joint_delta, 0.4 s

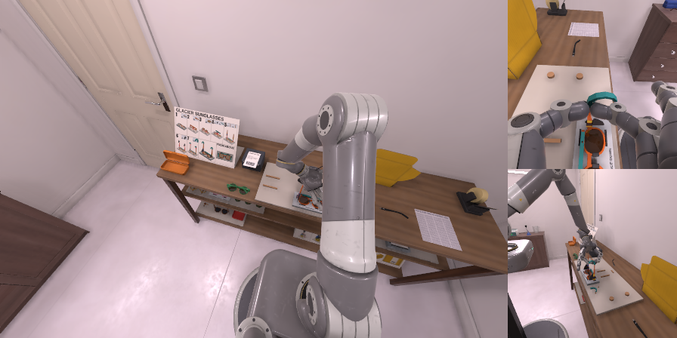R joints -15 43 8 113 -85 86 -136, 507 -45 155, -1 -83 -55, -100 1 0, 0, tips 0 -16 159, 30 94 177, 0 7 161, -30 93 176. Torso joints 857. Base. Camera 11 179 869, 58 18 -80, 30 -96 0

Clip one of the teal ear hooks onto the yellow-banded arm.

R501506499500499495506499t500509494i500499500m500489494r500500501 B500500500
